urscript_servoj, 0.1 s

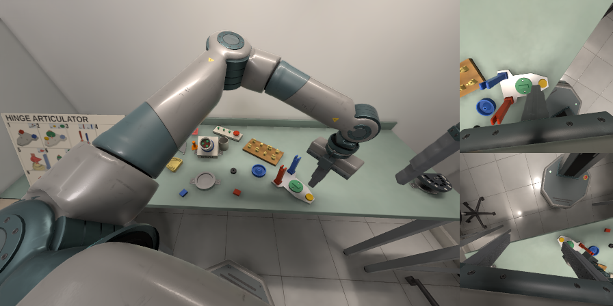R joints 149 50 -129 124 -56 81 -121, 440 -283 299, 0 0 -100, 0 100 0, 128. L joints 104 1 -107 96 -78 73 63, 520 -109 90, 0 1 -100, -47 -88 -1, 0. Torso joints 658. Base. Head 25 47. Camera 127 32 563, 62 29 -73, 43 -90 0
servoj([2.5997, 0.8801, -2.2504, 2.1729, -0.9731, 1.4167, -2.1160]) # right
rq_move(0) # right
servoj([1.8103, 0.0135, -1.8658, 1.6693, -1.3549, 1.2720, 1.0926]) # left
rq_move(255) # left
set_torso([0.658])
set_base([0.000, 0.000, 0.0000])
set_head([0.4416, 0.8170])

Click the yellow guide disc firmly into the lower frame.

servoj([2.5994, 0.8796, -2.2503, 2.1736, -0.9732, 1.4159, -2.1153]) # right
servoj([1.7561, -0.0238, -1.9044, 1.6780, -1.4154, 1.2227, 1.1486]) # left
set_base([0.000, 0.000, -0.0006])
